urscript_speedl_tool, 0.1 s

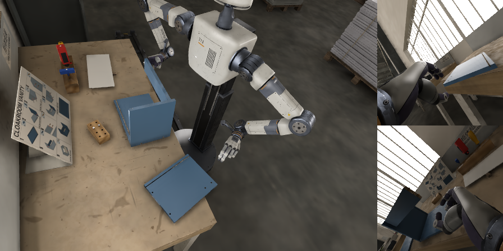R -72 888 1165, 14 1 -99, -99 0 -14, 10, tips 17 29 107, 18 65 108, 7 43 74, -10 40 66, -22 39 59. L 334 985 624, -40 65 -64, 28 76 59, 46, tips 15 -17 125, 24 -77 126, 6 -79 125, -10 -40 66, -22 -38 60. Base. Camera 1888, 13 76 63, 99 -16 0

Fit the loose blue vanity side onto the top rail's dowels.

speedl(in_tool([0.000, 0.000, 0.000, 0.00, 0.00, 0.00]), a=5) # right
rq_move(227) # right
set_thumb([0.000, 0.000, 0.000]) # right
set_index([0.000, 0.000, 0.000]) # right
set_middle([0.000, 0.000, 0.000]) # right
set_ring([0.000, 0.000, 0.000]) # right
set_little([0.000, 0.000, 0.000]) # right
speedl(in_tool([0.044, 0.003, 0.069, 0.62, 0.30, 0.14]), a=5) # left
rq_move(143) # left
set_thumb([0.000, -0.019, -0.005]) # left
set_index([0.000, 0.022, -0.005]) # left
set_middle([0.000, 0.018, 0.001]) # left
set_ring([0.000, 0.000, 0.000]) # left
set_little([0.000, 0.000, 0.000]) # left
set_base([0.000, 0.000, 0.00])
